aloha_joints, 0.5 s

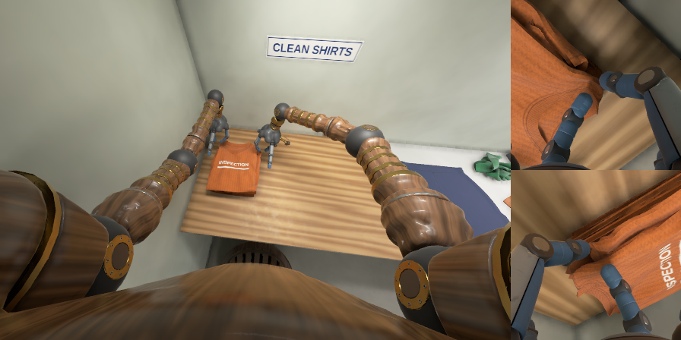R joints 16 66 -99 57 94 -65 -68, 745 15 914, -15 30 -94, -24 91 33, 26, tips 0 -23 179, 146 0 158, 0 23 179, -146 0 158. L joints 15 45 -29 51 14 -102 -92, 788 303 923, -16 11 -98, 16 98 9, 20, tips 0 20 179, 146 0 157, 0 -20 179, -146 0 158. Torso joints 544. Base. Head 5 60. Camera 107 6 1771, 49 4 -87, 9 -100 0
[0.259, 0.778, -0.500, 0.898, 0.249, -1.775, -1.608, 0.10, 0.000, 0.020, 0.179, 0.146, 0.000, 0.157, 0.000, -0.020, 0.179, -0.146, 0.000, 0.158, 0.285, 1.159, -1.730, 0.997, 1.645, -1.131, -1.186, 0.13, 0.000, -0.023, 0.179, 0.146, 0.000, 0.158, 0.000, 0.023, 0.179, -0.146, 0.000, 0.158, 0.544, 0.000, 0.000, 0.000, 0.086, 1.047]

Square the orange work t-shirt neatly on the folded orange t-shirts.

[0.259, 0.778, -0.500, 0.899, 0.249, -1.775, -1.608, 0.10, 0.000, 0.020, 0.179, 0.146, 0.000, 0.157, 0.000, -0.020, 0.179, -0.146, 0.000, 0.158, 0.212, 1.159, -1.693, 0.896, 1.664, -1.147, -1.224, 0.20, 0.000, -0.029, 0.179, 0.146, 0.000, 0.158, 0.000, 0.030, 0.179, -0.146, 0.000, 0.158, 0.544, 0.000, 0.000, 0.000, 0.085, 1.047]
